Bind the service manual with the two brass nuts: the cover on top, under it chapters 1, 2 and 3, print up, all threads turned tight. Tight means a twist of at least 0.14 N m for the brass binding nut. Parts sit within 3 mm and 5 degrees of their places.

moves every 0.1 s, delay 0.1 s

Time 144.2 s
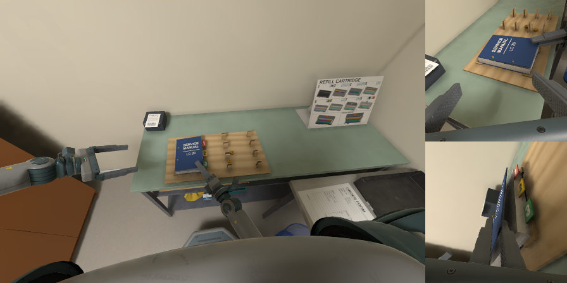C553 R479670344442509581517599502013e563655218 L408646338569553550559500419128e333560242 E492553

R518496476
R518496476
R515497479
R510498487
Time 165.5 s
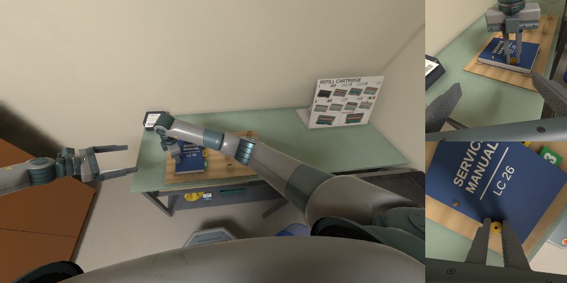C553 R452674350500600500539500408020e533618326 L408645337569553550559500419128e333560241 E492553

hold
R501499498500502500500
hold
hold
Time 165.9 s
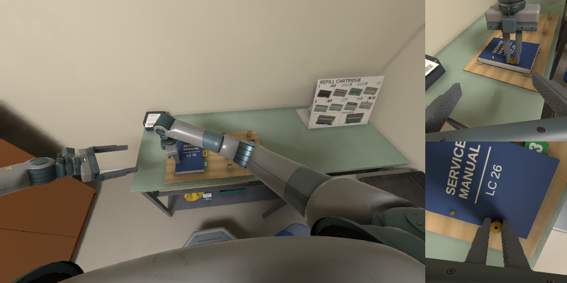C553 R452674350500600500526500403020e533619324 L408645337569553550559500419128e333560241 E492553

hold
R501499498500500500511
hold
R501499499
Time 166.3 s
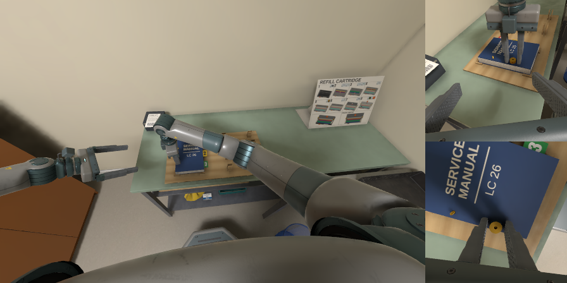C553 R452674350500600500525500403031e533619324 L408645337569553550559500419128e333560241 E492553

hold
R501499500500487500500
R501499499500465500500
R501499499500444500500
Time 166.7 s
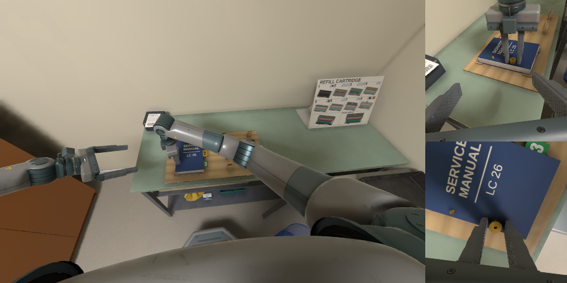C553 R452674350500600500532500405031e533619325 L408645337569553550559500419128e333560241 E492553

R501499500500433500500
R501499500500429500500
R501499500499428501500
R501498499499427501500
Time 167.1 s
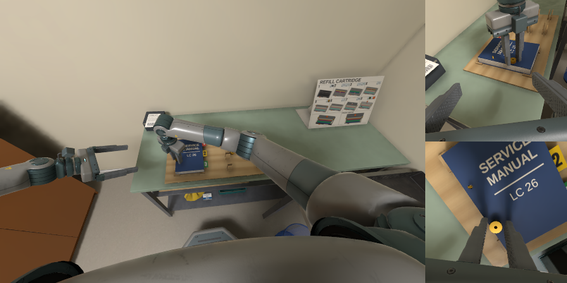C553 R452675350500600500592500461031e535610332 L408645337569553550559500419128e333560241 E492553

R502498499499427501500
R502498499500427501500
R501499499500428501500
R501499499500428501500
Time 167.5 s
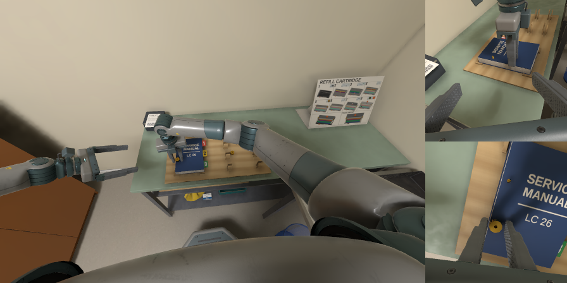C553 R452674350500600500590500543031e536603337 L408645337569553550559500419128e333560241 E492553

R501499499500427500500
R501499499500427500500e497483508
R501498499500427500500
R501499499500428501500
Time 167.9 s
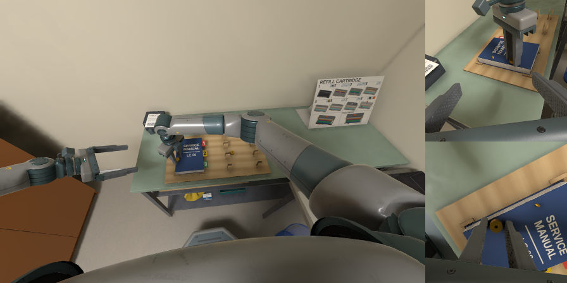C553 R452674350500600500529500596031e536597340 L408645337569553550559500419128e333560241 E492553

R501498499500427501500
R501499499500427501500
R501499499500427500500
R501499499500428500500
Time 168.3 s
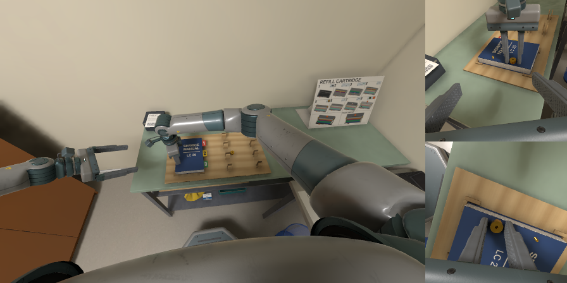C553 R452674350500600500458500591031e536592342 L408645337569553550559500419128e333560241 E492553

R501499499500428500500
R501498500500427500500
R501499499500427500500
R501498500500427500500
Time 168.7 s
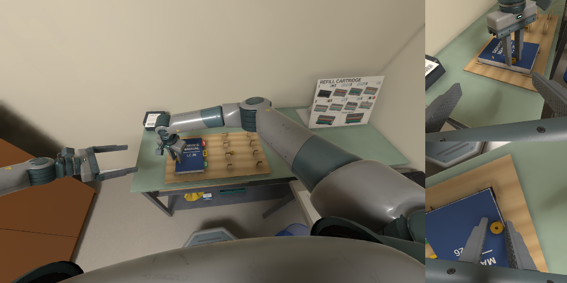C553 R452674350500600500402500520031e535585344 L408645337569553550559500419128e333560241 E492553

R501499499500428500500
R501499499500427500500
R501499499500427500500
R502499499500435500500
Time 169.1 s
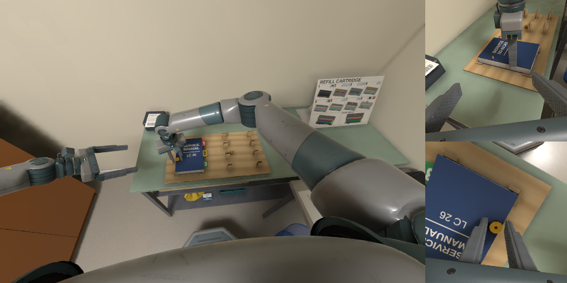C553 R452674350500600500420500441031e533581345 L408645337569553550559500419128e333560241 E492553

R501499500500451500500
R502499499500469500500
R501499499500484500500
hold
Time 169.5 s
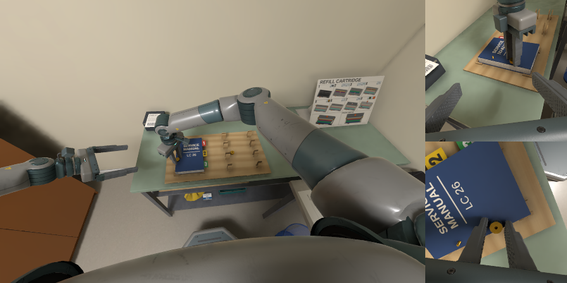C553 R452674350500600500454500411031e533579346 L408645337569553550559500419128e333560241 E492553

hold
hold
hold
R501499499500500500483
hold
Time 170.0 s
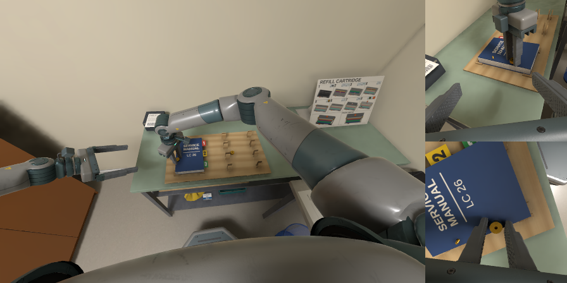C553 R452674350500600500455500410020e533579346 L408645337569553550559500419128e333560241 E492553

hold
hold
R501499499500513500493e500507498
R501499499500535500504
R501499499500555500500
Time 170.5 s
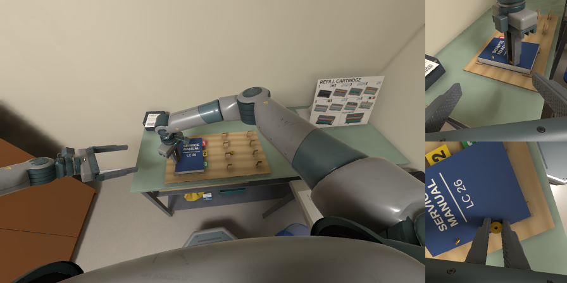C553 R452674350500600500449500414020e533580345 L408645337569553550559500419128e333560241 E492553

R501499499500567500500
R501499499500571500500
R501499499500573500500
R501499499500573500500
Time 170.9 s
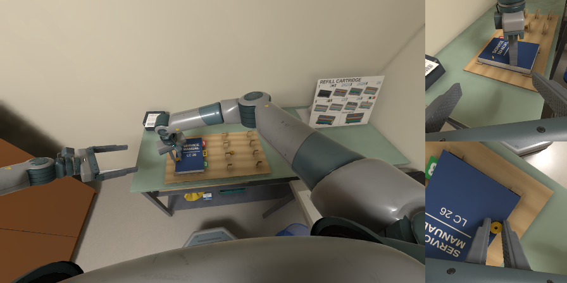C553 R452674350500600500404500471020e534584345 L408645337569553550559500419128e333559240 E492553

R502499499500573500500
R502499499500573500500
R502499499500573500500
R502499499500573500500
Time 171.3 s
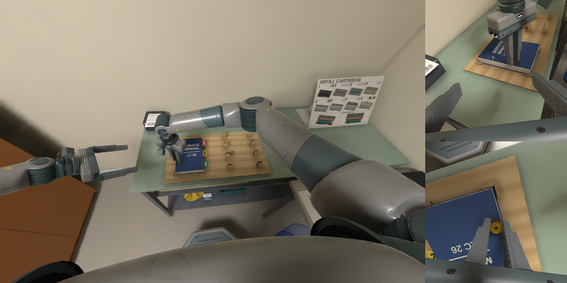C553 R452674350500600500409500542020e535587344 L408645337569553550559500419128e333559240 E492553

R502499499500573500500
R502499499500573500500e500519492
R502499499500572500500
R502499499499572500500
